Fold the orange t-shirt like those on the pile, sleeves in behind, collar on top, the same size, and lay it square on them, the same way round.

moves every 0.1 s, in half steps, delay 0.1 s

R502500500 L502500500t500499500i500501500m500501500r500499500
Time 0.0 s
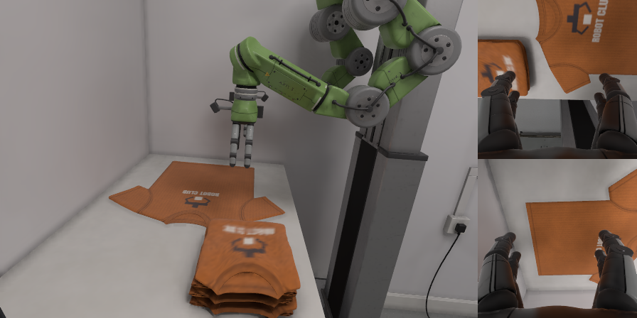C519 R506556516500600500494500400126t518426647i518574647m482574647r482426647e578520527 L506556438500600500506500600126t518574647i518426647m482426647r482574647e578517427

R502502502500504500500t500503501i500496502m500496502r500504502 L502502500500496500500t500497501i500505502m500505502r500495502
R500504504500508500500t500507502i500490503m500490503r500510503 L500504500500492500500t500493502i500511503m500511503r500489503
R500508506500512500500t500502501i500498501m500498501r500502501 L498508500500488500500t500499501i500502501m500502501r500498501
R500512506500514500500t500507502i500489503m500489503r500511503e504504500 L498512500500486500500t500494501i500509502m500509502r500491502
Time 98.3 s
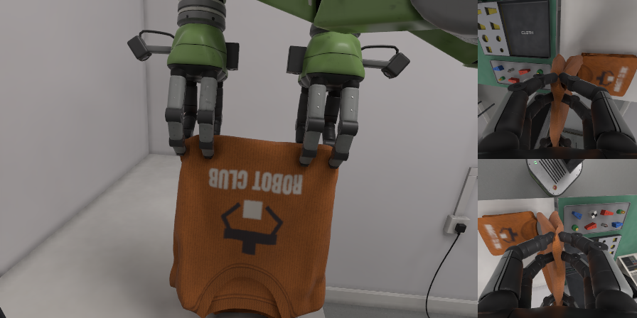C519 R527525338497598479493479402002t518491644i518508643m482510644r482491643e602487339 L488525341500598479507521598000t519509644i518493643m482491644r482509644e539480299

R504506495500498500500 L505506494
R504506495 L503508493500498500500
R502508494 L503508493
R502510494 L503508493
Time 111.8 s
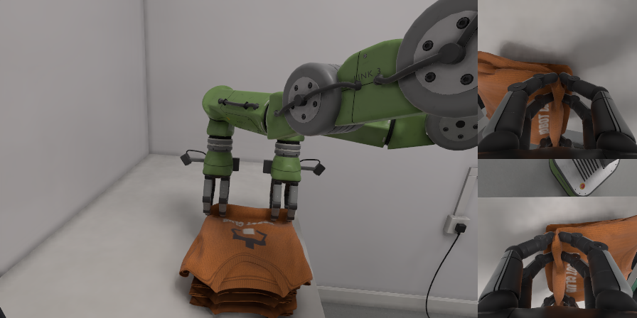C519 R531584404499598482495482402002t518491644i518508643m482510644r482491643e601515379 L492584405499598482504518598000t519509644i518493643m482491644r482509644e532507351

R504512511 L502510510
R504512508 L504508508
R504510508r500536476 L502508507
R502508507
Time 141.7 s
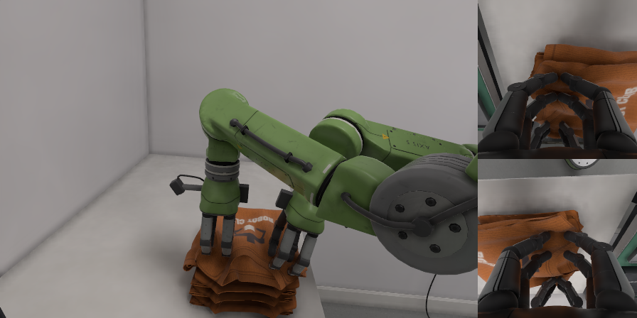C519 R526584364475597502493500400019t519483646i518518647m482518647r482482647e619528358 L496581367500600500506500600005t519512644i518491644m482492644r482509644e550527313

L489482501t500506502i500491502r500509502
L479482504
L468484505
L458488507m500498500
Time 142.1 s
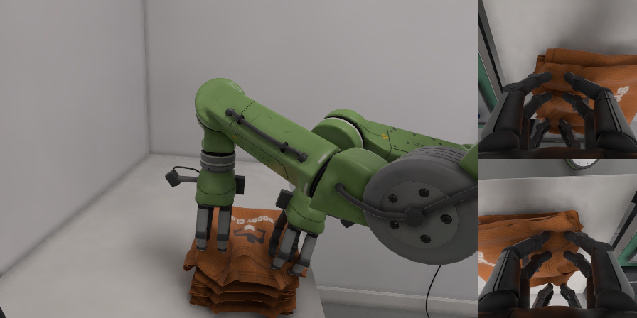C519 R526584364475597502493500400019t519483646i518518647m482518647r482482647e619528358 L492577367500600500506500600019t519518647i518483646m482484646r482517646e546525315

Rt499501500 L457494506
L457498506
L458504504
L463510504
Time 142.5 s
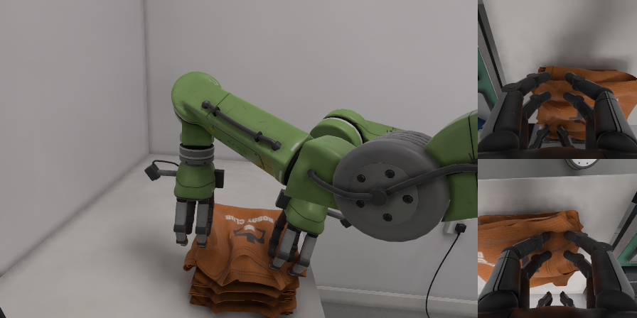C519 R526584364475597502493500400019t518482647i518518647m482518647r482482647e619528358 L482577369501600500506500600020t519518647i518482646m482482646r482518647e539522319

Rt500501499 L469512503
Rt501501499 L479512504
Ri500500499 L489512501
L498514499
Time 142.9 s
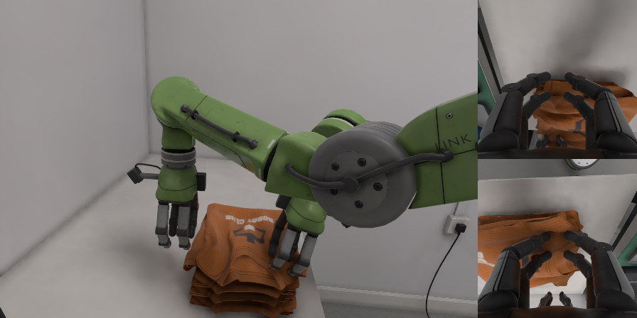C519 R526584364475597502493500400020t518482646i518518647m482518647r482482647e619528358 L476580370501600500506500600020t519518647i518482646m482482646r482518647e535522321

Rt500501500 L501514498
L503514500
Ri500500501 L503512500
Rt500501500 L502510501
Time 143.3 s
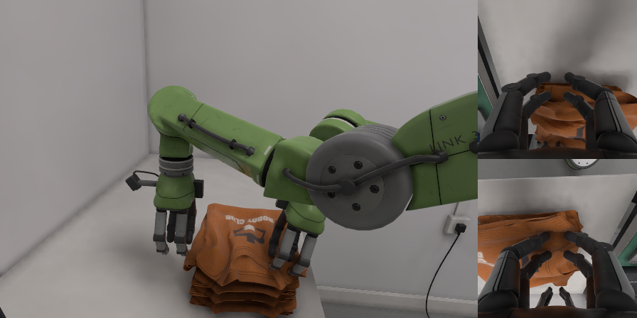C519 R526584364475597502493500400020t518482646i518518646m482518647r482482647e619528358 L475583370500600500506500600020t519518647i518482646m482482646r482518647e535523321

L501506498
L501502498
hold
Rt500502501
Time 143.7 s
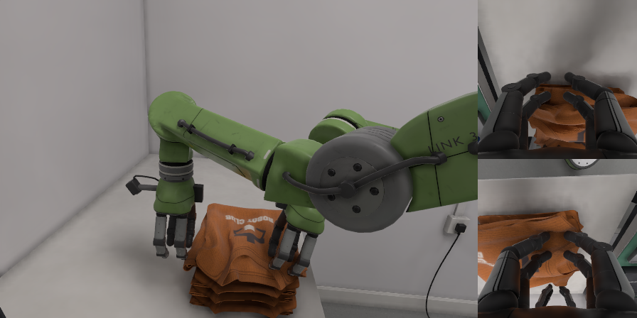C519 R526584364475597502493500400020t518482647i518518647m482518647r482482647e619528358 L475585370500600500506500600020t519518647i518482646m482482646r482518647e535523321

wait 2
L504498501
L506500499
Rt500501499 L507500498
L508500499
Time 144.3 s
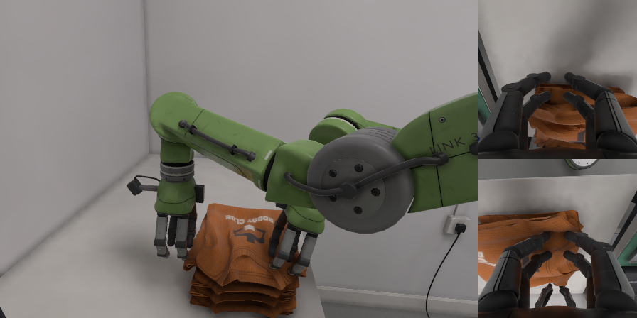C519 R526584364475597502493500400019t518483647i518518647m482518647r482482647e619528358 L476585370500600500506500600020t519518647i518482646m482482646r482518647e536524321

L508500499
L508502499
L511502499
L511502499
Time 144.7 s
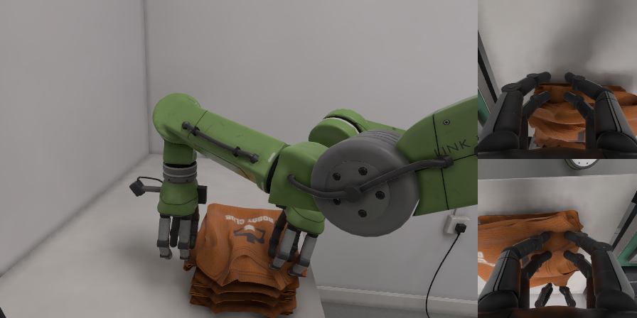C519 R526584364475597502493500400019t518482647i518518647m482518647r482482647e619528358 L477585370500600500506500600020t519518647i518482646m482482646r482518647e537524320

L511502499
L511502499
Ri500500499 L513502497
Rt501500499 L514504499
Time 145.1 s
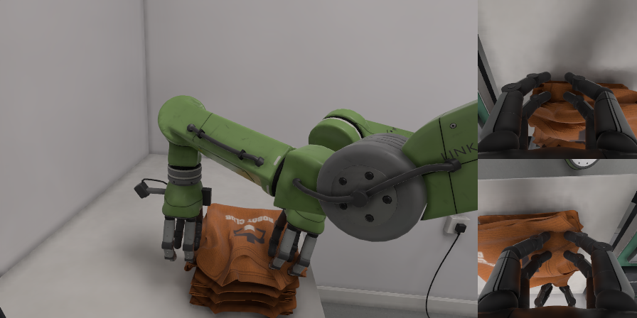C519 R526584364475597502493500400019t518482647i518518647m482518647r482482647e619528358 L479586369500600500506500600020t519518647i518482646m482482646r482518647e539525319

L514504499
L514504499
Rt500501500i500500501 L514504499
R503502500i500497500m500496499r500504499 L517502498m500499501
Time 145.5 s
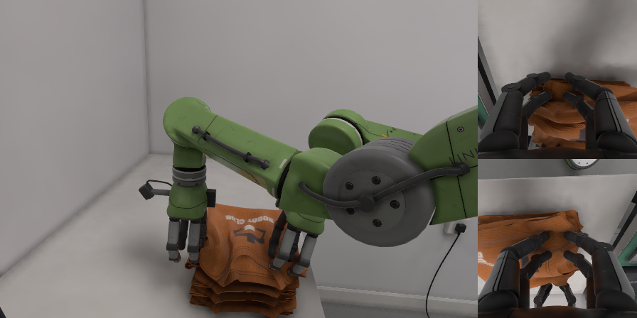C519 R526584364475597502493500400020t519482646i518518646m482518647r482482647e619528358 L481586369500600500506500600020t519518647i518482646m482483646r482517646e540526319

Rt500505499i500492498m500491497r500510497 L517502498
Rt500508497i500488495m500487495r500514495 L517504498r500501501
Rt500507498i500492497m500491497r500509497 L515504497
Rt500503500i500498500m500498500r500502500 L515504497m500498501
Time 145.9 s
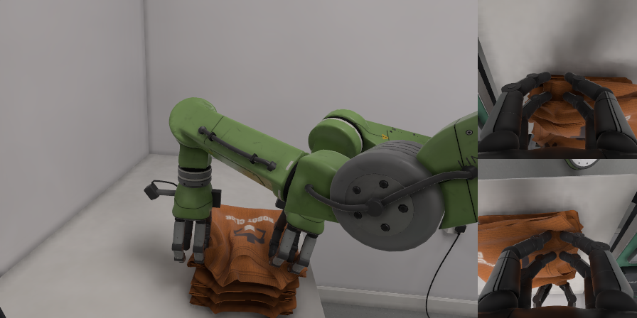C519 R526585364475597502493500400005t519487644i518508643m482507643r482493643e619528358 L484586369500600500506500600020t519518647i518482646m482483646r482517646e542526318

Ri500502502m500502502r500498502 L515504497
Rt500499501i500503502r500498502 L514504499m500497502
Rm500502501r500498501 L513504497
Ri500502501m500502501 L513504497
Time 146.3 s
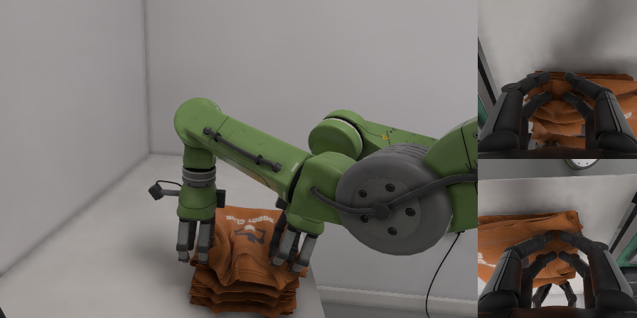C519 R526585364475597502493500400007t519487645i518510645m482509645r482491645e619528358 L486586369500600500506500600020t519518647i518482646m482483647r482517646e543527317

Rt500499501i500502501r500498501 Lr500502501
Ri500503501 L510504498m500497501
Rm500501501
hold
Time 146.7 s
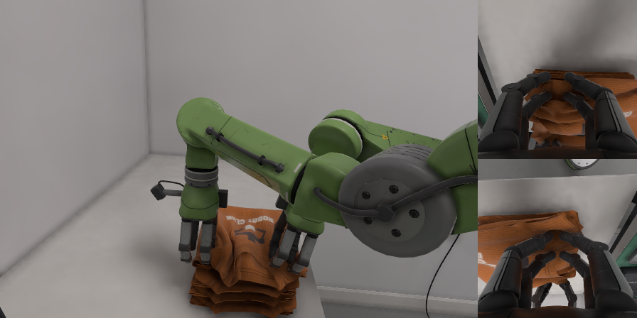C519 R526585364475597502493500400008t519487646i518512645m482511646r482489646e619528358 L487586369500600500506500600020t519518647i518482646m482483647r482518647e544527317

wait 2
Lm500497501
hold
L506500499m500496501
L506494499
L504488498
L501484498r500501500
L500480500m500500499r500500499
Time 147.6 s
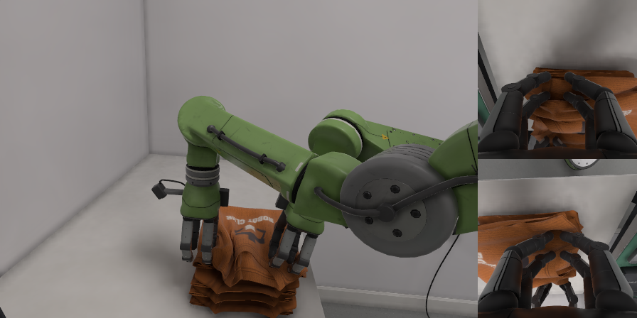C519 R526585364475597502493500400008t519487646i518512645m482511646r482489646e619528358 L487585369500600500506500600020t519518647i518482646m482480648r482519647e544526317

L500478500m500502499r500499499
L500476500m500503499
L500476500
L501476498
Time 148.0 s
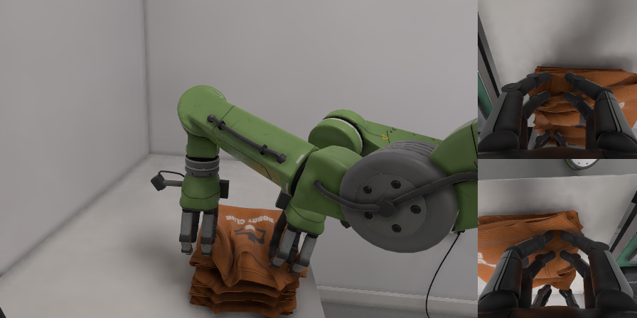C519 R526584364475597502493500400008t519487646i518512645m482511646r482489646e619528358 L487580369500600500506500600020t519518647i518482646m482481647r482518646e543525317

L500476500
L500478500
L500480500
L503482500
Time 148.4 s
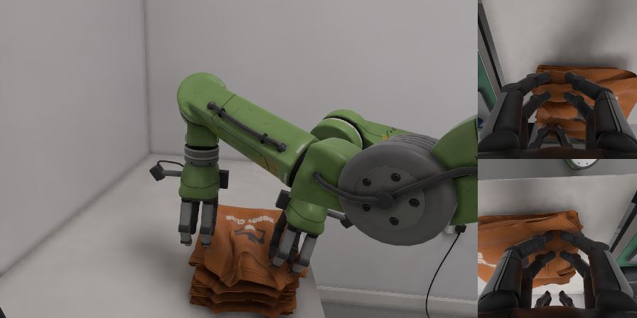C519 R526584364475597502493500400008t519487646i518512645m482511646r482489646e619528358 L486575369500600500506500600020t519518647i518482646m482482647r482518646e543523317

L503484500
L500486500
L500490500
hold
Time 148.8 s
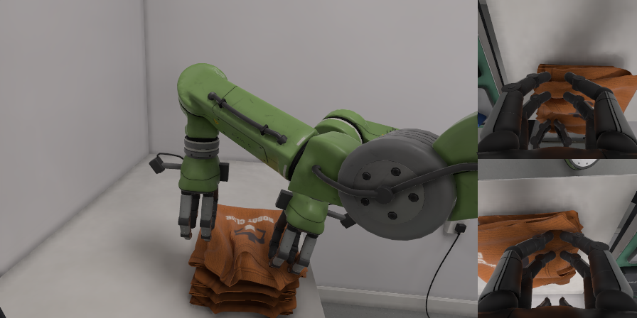C519 R526584364475597502493500400008t519487646i518512645m482511646r482489646e619528358 L486573369500600500506500600020t519518647i518482646m482482647r482518646e542522318

hold
hold
L507498495500500497500
L510498488
L514500483499500494500
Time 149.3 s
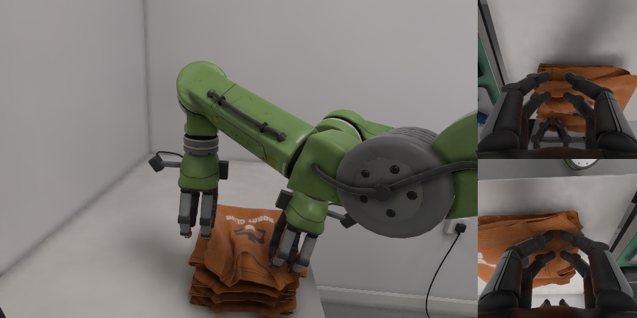C519 R526585364475597502493500400008t519487646i518512645m482511646r482489646e619528358 L487572368501600500506500600020t519518647i518482646m482482647r482518646e543522317

L516502480501500493500
L516500480499500492500
L518500478499500492500
L519502477498500490500
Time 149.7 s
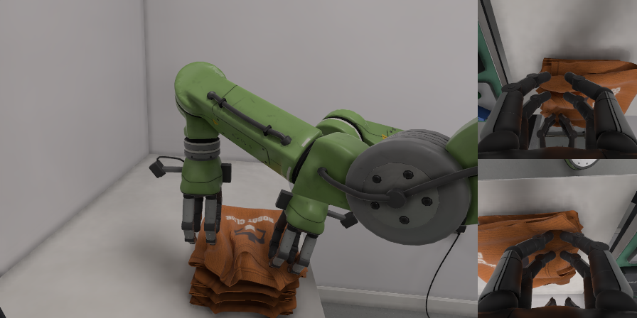C519 R526584364475597502493500400008t519487646i518512645m482511646r482489646e619528358 L489572365506600500506500600020t519518647i518482646m482482647r482518646e544522315

L519504477499500489500
L520506478499500489500
L519504480499500489500
L518506481499500486500
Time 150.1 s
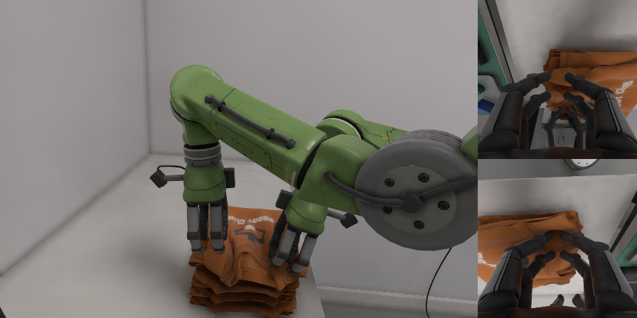C519 R526584364475597502493500400008t519487646i518512645m482511646r482489646e619528358 L493573360513599499506500600020t519518647i518482646m482482647r482518646e545522313

L515506484499500486500
L514510486499500489500
L514516486499500492500
L513520487499500492500
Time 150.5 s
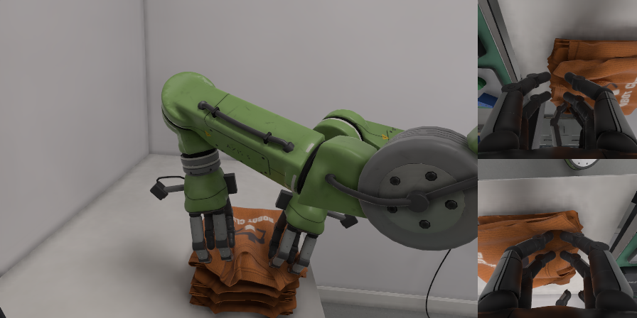C519 R526585364475597502493500400008t519487646i518512645m482511646r482489646e619528358 L497576356523597499506500600020t519518647i518482646m482482647r482518646e545521312

L510520490499500492500
L507520495499500494500
L504518498501500496500
L504516498500500497500
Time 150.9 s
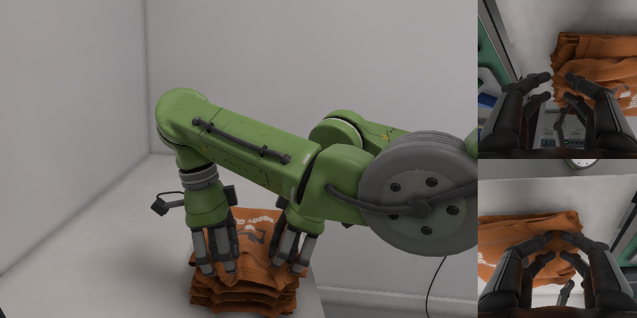C519 R526585364475597502493500400008t519487646i518512645m482511646r482489646e619528358 L499580354529596498506500600020t519518647i518482646m482482647r482518646e544522312

L503514500
L503512500
L501510498
L501510498
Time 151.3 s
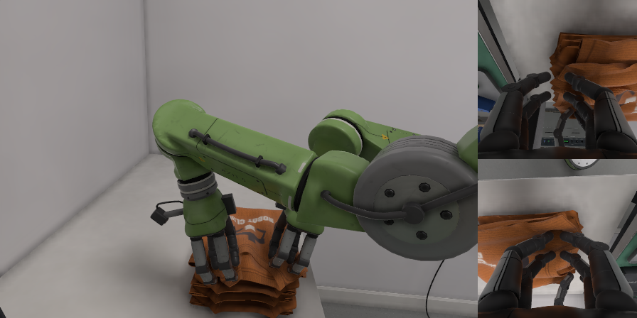C519 R526584364475597502493500400008t519487646i518512645m482511646r482489646e619528358 L499584354530595498506500600020t519518647i518482646m482482647r482518646e544524312

L502508501
L503506500
L503504500
hold
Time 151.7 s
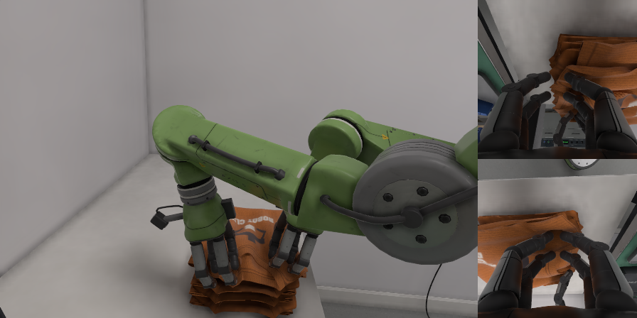C519 R526584364475597502493500400008t519487646i518512645m482511646r482489646e619528358 L499585354530595498506500600020t519518647i518482646m482482647r482518646e544524312

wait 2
L503502497
hold
L501502498
L500502500t500501500
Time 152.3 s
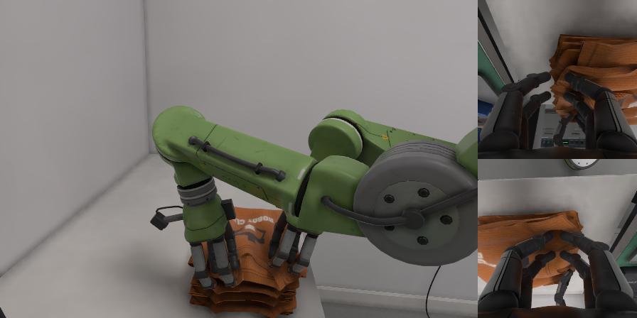C519 R526584364475597502493500400008t519487646i518512645m482511646r482489646e619528358 L499585354529596498506500600020t518518647i518482646m482482647r482518646e544524312

L498502499
L497502500
L494500501
L493500499
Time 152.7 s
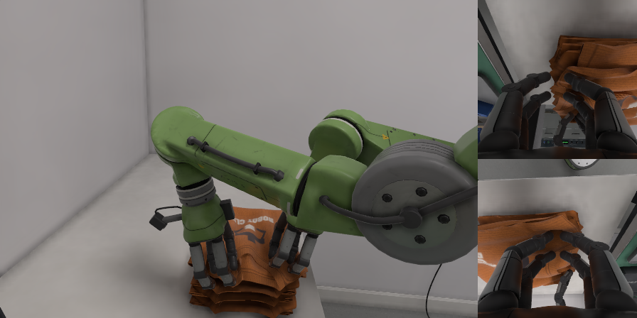C519 R526584364475597502493500400008t519487646i518512645m482511646r482489646e619528358 L498586354530595498506500600019t518517646i518482646m482482647r482518646e543524312

L493500499
L494500501t501501501
L494500501
L494500501
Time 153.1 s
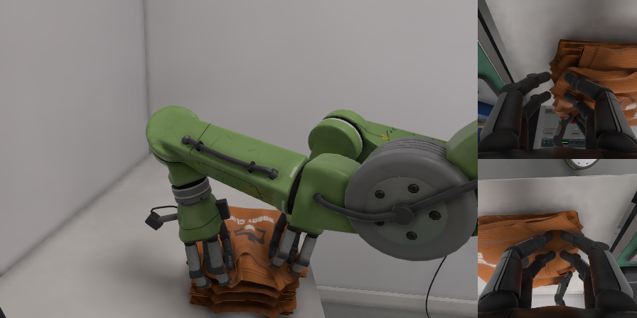C519 R526584364475597502493500400008t519487646i518512645m482511646r482489646e619528358 L496585354530595498506500600020t518517646i518482646m482482647r482518646e542524313

L492502501
L492502501t500502501
Ri500501501 L494502501
L494502501
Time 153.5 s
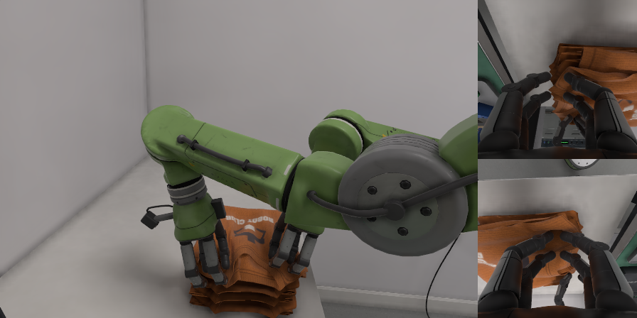C519 R526584364475597502493500400009t519487646i518512645m482511646r482489646e619528358 L494585355530596498506500600019t518517646i518482646m482482647r482518646e540523314

L494502501
L496502499t501503501
L497502497
L498502499
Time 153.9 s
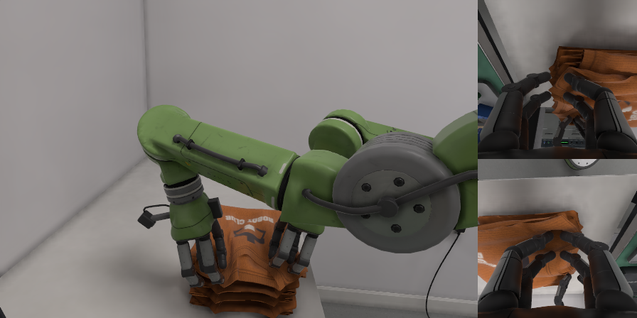C519 R526584364475597502493500400008t519487646i518512646m482511646r482489646e619528358 L493585355530596498506500600020t518518647i518482646m482482647r482518646e539523314

Lt502502501
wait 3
L500498500
L501494498497496500500t501503501
L501490498
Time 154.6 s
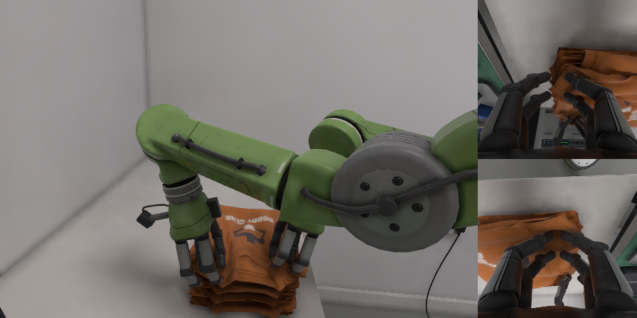C519 R526584364475597502493500400008t519487646i518512646m482511646r482489646e619528358 L493585355529596498506500600020t519518647i518482646m482482647r482518646e539523314

L503486500500494500500t500502500i500499500m500499500r500501500
L503484500499494502500t499500499
L503484500497494500500t499499499
L502482501497494500500
